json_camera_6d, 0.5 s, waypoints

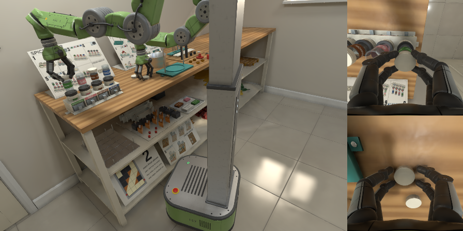R -189 -260 1329, 9 84 53, -66 45 -60, 48, tips 18 -32 146, 18 32 147, -18 32 147, -18 -32 147. L -529 -185 962, 13 84 52, -65 47 -60, 24, tips 21 19 145, 18 -21 145, -18 -21 145, -18 21 145. Base. Camera 1333, -9 -84 -53
{"right": {"position": [-0.189, -0.260, 1.329], "rotation": [0.742, 0.302, -0.598, -0.664, 0.450, -0.597], "gripper": 0.048, "thumb": [0.018, -0.032, 0.146], "index": [0.018, 0.032, 0.147], "middle": [-0.018, 0.032, 0.147], "ring": [-0.018, -0.032, 0.147]}, "left": {"position": [-0.529, -0.185, 0.962], "rotation": [0.746, 0.267, -0.610, -0.654, 0.467, -0.595], "gripper": 0.024, "thumb": [0.021, 0.019, 0.145], "index": [0.018, -0.021, 0.145], "middle": [-0.018, -0.021, 0.145], "ring": [-0.018, 0.021, 0.145]}, "base": [0.000, 0.000, 0.000]}

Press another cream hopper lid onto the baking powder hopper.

{"right": {"position": [-0.189, -0.260, 1.329], "rotation": [0.742, 0.301, -0.598, -0.664, 0.450, -0.597], "gripper": 0.048, "thumb": [0.018, -0.033, 0.147], "index": [0.018, 0.032, 0.147], "middle": [-0.018, 0.032, 0.147], "ring": [-0.018, -0.032, 0.147]}, "left": {"position": [-0.527, -0.175, 0.967], "rotation": [0.746, 0.267, -0.610, -0.654, 0.467, -0.595], "gripper": 0.009, "thumb": [0.018, -0.007, 0.132], "index": [0.019, 0.019, 0.123], "middle": [-0.017, 0.019, 0.123], "ring": [-0.017, -0.020, 0.122]}, "base": [0.000, 0.000, 0.000]}
